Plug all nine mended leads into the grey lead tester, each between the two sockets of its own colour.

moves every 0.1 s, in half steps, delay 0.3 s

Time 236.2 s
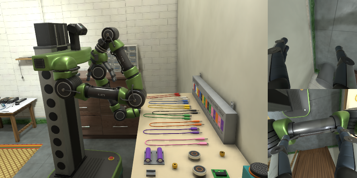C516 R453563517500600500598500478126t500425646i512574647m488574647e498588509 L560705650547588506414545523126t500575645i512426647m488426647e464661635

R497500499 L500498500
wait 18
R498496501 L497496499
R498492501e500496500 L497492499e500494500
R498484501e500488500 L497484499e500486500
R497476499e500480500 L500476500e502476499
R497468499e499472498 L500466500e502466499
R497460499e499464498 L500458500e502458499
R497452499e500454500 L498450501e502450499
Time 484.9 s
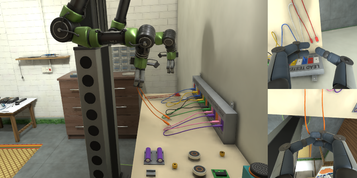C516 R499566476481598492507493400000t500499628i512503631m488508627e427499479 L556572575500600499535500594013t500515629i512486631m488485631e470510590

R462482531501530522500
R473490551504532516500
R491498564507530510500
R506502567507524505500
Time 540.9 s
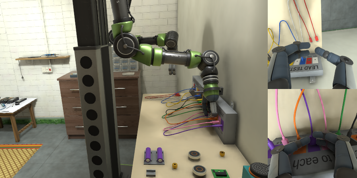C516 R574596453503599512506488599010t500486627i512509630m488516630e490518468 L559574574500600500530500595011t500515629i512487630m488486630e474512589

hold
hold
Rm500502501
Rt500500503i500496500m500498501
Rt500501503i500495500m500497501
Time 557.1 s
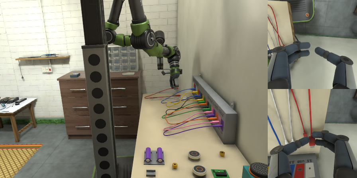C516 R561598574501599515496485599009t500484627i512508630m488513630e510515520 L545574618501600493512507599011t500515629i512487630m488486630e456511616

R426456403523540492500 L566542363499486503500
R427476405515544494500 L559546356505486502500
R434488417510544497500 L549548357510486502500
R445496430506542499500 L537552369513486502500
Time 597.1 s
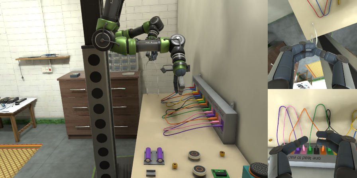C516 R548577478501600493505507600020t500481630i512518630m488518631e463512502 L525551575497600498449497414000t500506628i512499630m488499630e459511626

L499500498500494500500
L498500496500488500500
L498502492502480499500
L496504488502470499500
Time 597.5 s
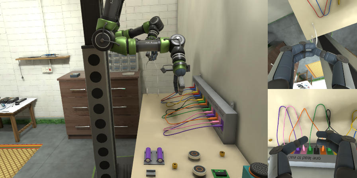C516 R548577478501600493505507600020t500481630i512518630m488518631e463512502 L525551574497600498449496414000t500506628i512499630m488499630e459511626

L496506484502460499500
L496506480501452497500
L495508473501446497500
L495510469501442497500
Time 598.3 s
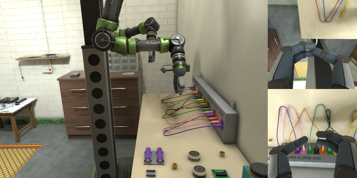C516 R548577478501600493505507600020t500481630i512518630m488518631e463512502 L524553568499600499491499400000t500506628i512499630m488499630e457508636

L505532407500484500500
L509536405500490500500
L508542408
L507550410
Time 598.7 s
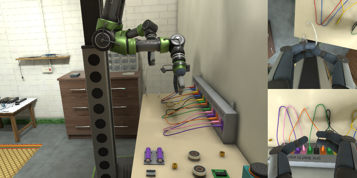C516 R548577479501600493505507600020t500481630i512518630m488518631e463512502 L524557558499600499506500400000t500506628i512499630m488499630e464510639

L505556416
L505562420498500501500
L505568423
L505572427496500502500
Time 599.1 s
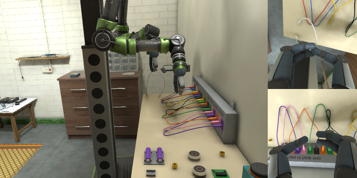C516 R548577478501600493505507600020t500481630i512518630m488518631e463512502 L526565542499600500509500400000t500506628i512499630m488499630e478515632

L505574432496502502500
L503578437497504504500
L503582442497506504500
L503584446496506502500
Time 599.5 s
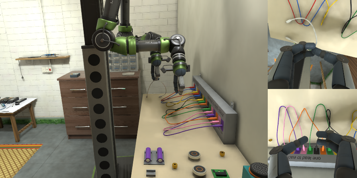C516 R548577478501600493505507600020t500481630i512518630m488518631e463512502 L527574531498600499509499400000t500506628i512499630m488499630e483517625

L504588452494508501500
L503588458494508501500
L503586467493508499500
L501578472493508499500
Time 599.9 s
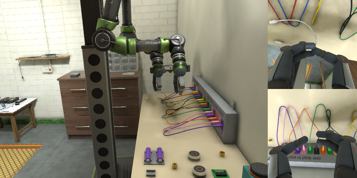C516 R548577478501600493505507600020t500481630i512518630m488518631e463512502 L528589521497600498505498400000t500506628i512499630m488499630e489518615

L500568479493508499500
L500558487495508498500
L502544490495506498500
L499532494
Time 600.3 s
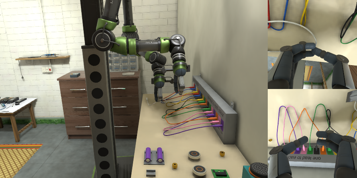C516 R548577478501600493505506600020t500481630i512518630m488518631e463512502 L528601516496600495501495400000t500506628i512499630m488499630e492518610

L500518496497502499500
hold
hold
hold
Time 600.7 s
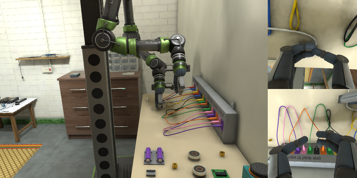C516 R548577478501600493505506600020t500481630i512518630m488518631e463512502 L529608515497600493498493400000t500506628i512499630m488499630e494518606

hold
hold
hold
hold
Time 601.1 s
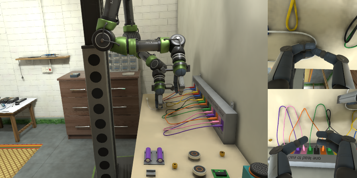C516 R548577478501600493505506600020t500481630i512518630m488518631e463512502 L529608514497600492498492400000t500506628i512499630m488499630e494518605

hold
hold
hold
hold
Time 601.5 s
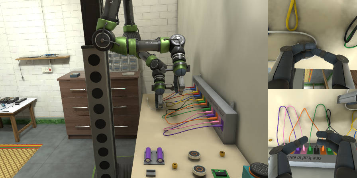C516 R548577478501600493505506600020t500481630i512518630m488518631e463512502 L529608514497600492498492400000t500506628i512499630m488499630e494518605

hold
hold
hold
hold
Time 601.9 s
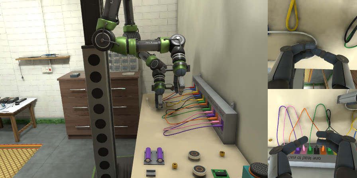C516 R548577478501600493505506600020t500481630i512518630m488518631e463512502 L529608514497600492498492400000t500506628i512499630m488499630e494518605

hold
hold
hold
Rt500501500i500499500m500499500
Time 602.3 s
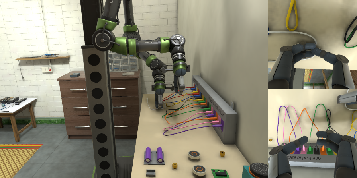C516 R548577478501600493505506600020t500481630i512518630m488518631e463512502 L529608514497600492498492400000t500506628i512499630m488499630e494518605

Rt500502499 Lt500491494i500507495m500506495
Rt500506497i500496499m500496499 Lt500499498i500497498m500497498
Rt500501500i500499500m500499500 Lt500508501i500488500m500487500
Lt500511502i500485501m500485501
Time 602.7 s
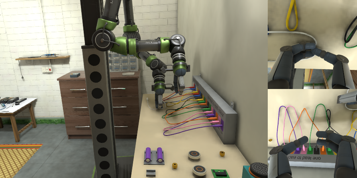C516 R548577478501600493505506600019t500481630i512517630m488517630e463512502 L529608514497600492498492400000t500506628i512499630m488499630e494518605

Lt500511502
Lt500506501m500493501
hold
hold
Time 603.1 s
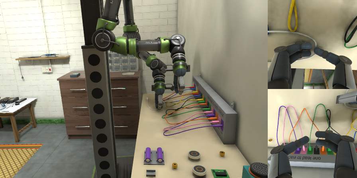C516 R548577478501600493505506600015t500483629i512516630m488516630e463512502 L529608514497600492498492400009t500514629i512488630m488488630e494518605

hold
hold
hold
hold
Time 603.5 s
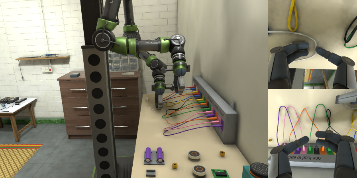C516 R548577478501600493505506600016t500483630i512516630m488516630e463512502 L529608514497600492498492400017t500518629i512483631m488483631e494518605

hold
L498498501
L498494501
L498486501
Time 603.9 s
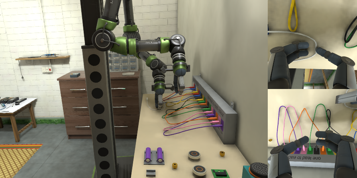C516 R548577478501600493505506600016t500483630i512516630m488516630e463512502 L529608514497600492498492400017t500518629i512483631m488483631e494518605

L498478501
L498470501
R497500511500494500500 L499462507500502500500
R495500525500484500500 L499458516502506499500
